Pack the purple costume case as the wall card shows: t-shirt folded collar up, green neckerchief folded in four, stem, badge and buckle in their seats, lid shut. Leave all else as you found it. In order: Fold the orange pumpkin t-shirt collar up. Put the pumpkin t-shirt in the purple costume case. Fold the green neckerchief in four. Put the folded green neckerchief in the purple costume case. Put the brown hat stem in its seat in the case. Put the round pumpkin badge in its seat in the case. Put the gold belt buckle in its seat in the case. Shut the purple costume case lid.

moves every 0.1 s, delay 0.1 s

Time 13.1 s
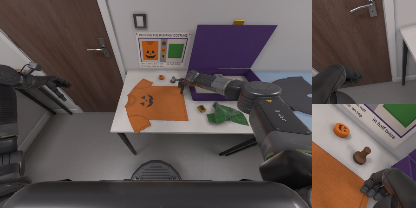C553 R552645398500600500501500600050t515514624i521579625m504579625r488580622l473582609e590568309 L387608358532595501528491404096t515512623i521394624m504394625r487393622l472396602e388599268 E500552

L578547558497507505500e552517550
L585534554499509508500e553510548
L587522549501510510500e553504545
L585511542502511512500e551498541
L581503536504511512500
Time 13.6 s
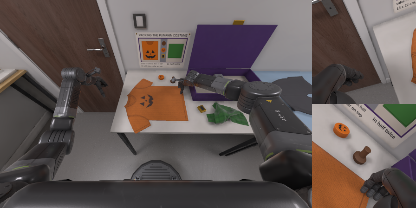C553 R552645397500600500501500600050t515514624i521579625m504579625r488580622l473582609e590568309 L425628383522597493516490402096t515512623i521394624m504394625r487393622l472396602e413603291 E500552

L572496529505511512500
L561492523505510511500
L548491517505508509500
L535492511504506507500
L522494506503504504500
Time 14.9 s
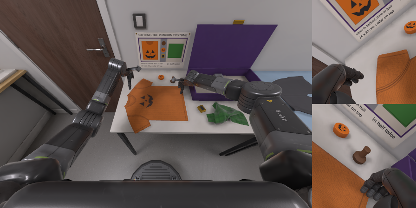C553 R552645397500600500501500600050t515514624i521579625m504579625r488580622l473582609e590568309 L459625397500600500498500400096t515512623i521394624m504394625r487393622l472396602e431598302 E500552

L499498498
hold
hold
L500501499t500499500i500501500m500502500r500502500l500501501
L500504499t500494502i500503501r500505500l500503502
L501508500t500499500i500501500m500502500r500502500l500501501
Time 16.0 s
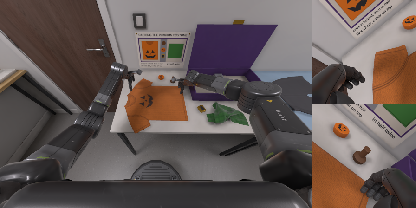C553 R552645397500600500501500600050t515514624i521579625m504579625r488580622l473582609e590568309 L459632398500600500498500400084t515502624i521405625m504402625r488403622l473406607e432600301 E500552

L501514501t500494500i500506500r500505500l500503501
L501514501t500494500i500505500m500507500r500505500l500503501
L501515501t500494500i500506500r500505500l500505501
L501515501t500495500i500506500m500507500r500507500l500507501
L501513501t500495500i500506500
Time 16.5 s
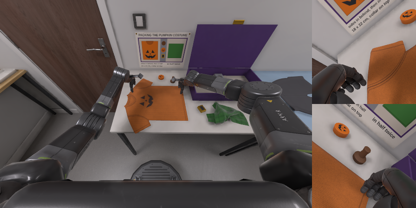C553 R552645397500600500501500600050t515514624i521579625m504579625r488580622l473582609e590568309 L460640399500600500498500400065t515493624i521415625m504412625r488412622l473413609e434601301 E500552

L501511501t500495500i500506500m500505500r500505500l500505500
L500509501t500495500m500505500r500505500
L500507500t500495500m500505500r500505500
Lt500491500i500505500m500502500
Lt501482498i500510499m500504499
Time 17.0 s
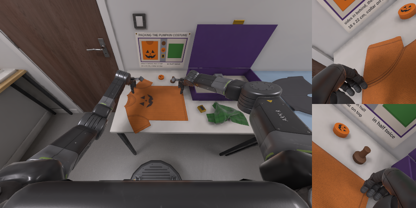C553 R552645397500600500501500600050t515514624i521579625m504579625r488580622l473582609e590568309 L460645400500600500498500400049t515485624i521422625m504420625r488420622l473419609e435601301 E500552

L500499499t500501500i500499500m500501500
hold
hold
hold
R499501499 L500501499
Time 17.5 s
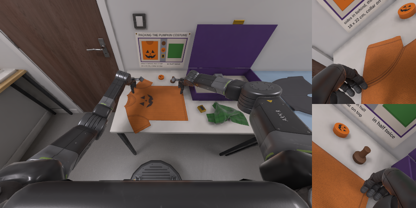C553 R552645397500600500501500600050t515514624i521579625m504579625r488580622l473582609e590568309 L460645400500600500498500400050t515485624i521421625m504421625r488420622l473419609e435601301 E500552

R499504499 L500504499
R499506499 L500506499
R499506499500501500500 L500506499
R498505499 L500505499
R498505499 L500505499
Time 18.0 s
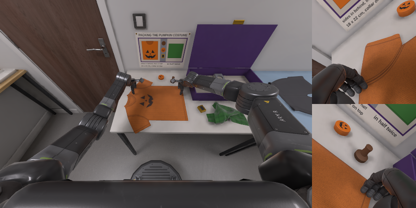C553 R551648397500600500502500600050t515514624i521579625m504579625r488580622l473582609e588570309 L460648400500600500498500400050t515486624i521421625m504421625r488420622l473419609e436602300 E500552

hold
hold
R500499499
hold
L499499499
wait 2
R498498498
hold
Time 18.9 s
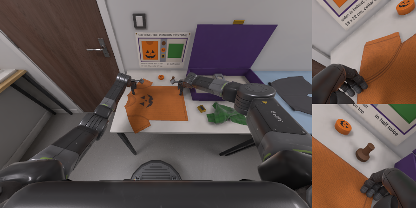C553 R551649397500600500502500600050t515514624i521579625m504579625r488580622l473582609e588570309 L460649400500600500498500400050t515486624i521421625m504421625r488420622l473419609e436602300 E500552

hold
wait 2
R500500499 L500500499
R500501499 L500501499
R500502499 L500503499
R500502499 L500503499
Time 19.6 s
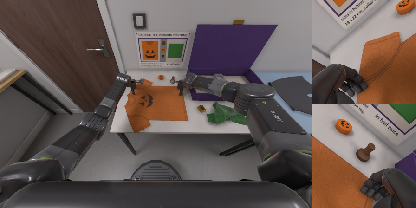C553 R551649397500600500502500600050t515514624i521579625m504579625r488580622l473582609e588571309 L460650400500600500498500400050t515486624i521421625m504421625r488420622l473419609e436602300 E500552

R500503499 L500503498
L500502498
R499501498
hold
R500501499 L500502499
R500501499
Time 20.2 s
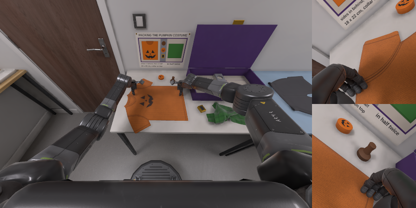C553 R551650397500600500502500600050t515514624i521580625m504579625r488580622l473582609e587571310 L460650400500600500498500400050t515486624i521421625m504421625r488420622l473419609e437602301 E500552

hold
Rt500504500i500498500r500495500l500495500 Lt500496500i500502500m500501500r500505500l500504500
R500502499t501513499i500494500m500497500r500494500l500494500 L499503498t501487499i500506500m500503500r500506500l500505500
Rt501522496i500489499m500494499 Lt501479497i500510499m500505499l500505500
Rt501522495i500488498m500493499r500496500l500497500 Lt501480496i500511498m500506499r500504500l500504500
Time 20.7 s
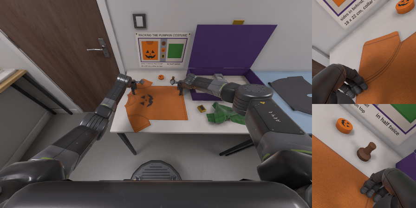C553 R551650398500600500502500600035t516525623i521574625m504576625r488575622l472577609e587571310 L460650400500600500498500400035t516475623i521426625m504424625r488425622l473423609e437602301 E500552

R500502498t501513497m500493499r500495500l500495500 L499503499t501489498i500508499m500506500r500505500l500505500
R500502498t500501500i500496500m500495500r500494500l500493500 Lt500499500m500505500r500506500l500506500
Rt499495502i500499501r500494500l500494500 L499503498t499504502i500501501r500506500l500505500
R500502498t499493502i500500501m500499501r500495500l500496500 Lt499505502m500502501r500505500l500505500
Rt499494502m500499501l500497500 Lt499505502
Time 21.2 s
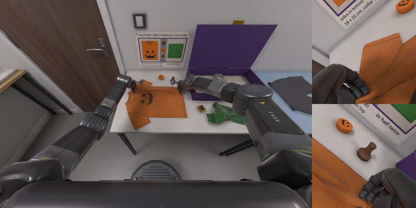C553 R551650398500600501502499600020t516533622i521567624m504569624r488567622l472569609e587571310 L460650401500600501498501400021t516468623i521433625m504431624r488434622l472431609e437602301 E500552

Ri500501501r500498500 L499504497r500503500l500503500
R500503498t500496502m500500501 Lt500504500r500501500l500501500
Rt500494502i500504501m500503501r500504500l500504500 Lt500506501i500497501m500498501r500496500l500496500
Rt500490501i500507500m500505500r500508500l500508500 Lt500510501i500495500m500496500r500491500l500491500
R500503498t500490501r500509500l500508500 Lt500509501i500494500m500495500r500491500l500491500
Rt500490501i501506501m500504501 Lt500509501i500494501
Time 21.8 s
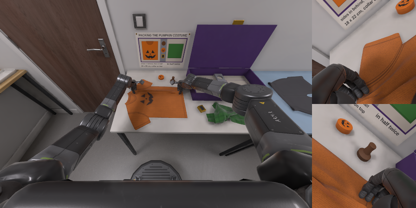C553 R550650398500600501502499600028t515527624i521570625m504571624r488571622l472573609e587572310 L460650401500600501498501400029t515474624i521430625m504429625r488429622l472427609e437602301 E500552

Rt500490501i501505501m500504501 Lt499508501i501495501m500496501
Rt500491501 Lt499508501
Rm499503501 Lt500507501
R500502498t500503500i500499500m499500500r500495500l500495500 Lt500499500i500501500m499500500r500505500l500504500
Rt500512498i500494499m500497499r500494500 L499504498t501491499i500504500m500502500r500506500l500506500
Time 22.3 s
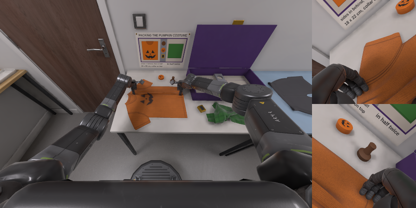C553 R550650398500600500502500600040t515519624i521574625m504574625r488574622l472576609e587571310 L460650401500600501498501400039t515480624i521426625m504426625r488426622l472424609e437602301 E500552

R501503499t501520496i499490498m500495499 Lt501485497i499507499m500504499
Rt502521495i499490498m500495499 Lt501482496i499509498m500504499
Rt502518495i500490498m500495499r500498500l500498500 Lt501483495i500510498m500506499r500502500l500502500
Rt500507498i500495499m500496500r500497500l500496500 Lt501492498m500504500r500503500l500503500
R500501497t499500501i500497500r500496500l500495500 Lt500497500m500503500r500503500l500503500
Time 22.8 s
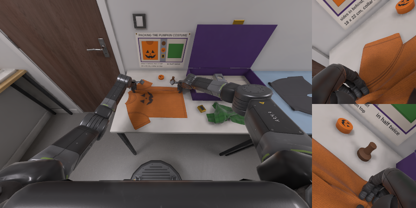C553 R551651398500600500502500600007t517543619i521562623m504567623r488568622l472570609e587572310 L460651400500600501498501400010t516459620i521436624m504432624r488432622l472430609e437602300 E500552

Rt499495502i500500501m500499501r500496500 L499503498t500503502r500504500l500504500
R500502498t499494503r500496500l501497500 Lt499505502i500500501m500500501
Rt499493502i500501501m500500501 L499504498t499506502i500499501r500503500l501503500
R500503498t499494502l500498500 Lt499506502i500498501
Ri500502501r500499500l500498500 Lt499505502r500502500
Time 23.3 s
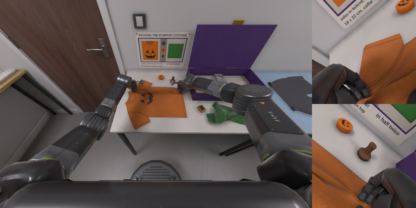C553 R550650398500600501502499600012t516537622i521562624m504565624r488562622l473564609e587572310 L460651401500600501498501400011t516463622i521438624m504435624r488438622l472436609e437602301 E500552

Rt500496501m500500501l500499500 Lr500501500
Rt500495501i500503501m500501501r500502500l500502500 Lt500506501i500497501m500499501r500498500l500498500
Rt500493502m500500501r500504500l500505500 Lt500508502i500497502m500500502r500496500l500496500
Rt500493502i501503501l500504500 Lt499508502
Rt500497501m500501501r500499500l500499500 Lt500504501i500497501m500499501r500501500l500501500
R500503498t500506499i500498500m500499500r500496500l500495500 L499505497t500492498i500502499m500502499r500505500l500505500
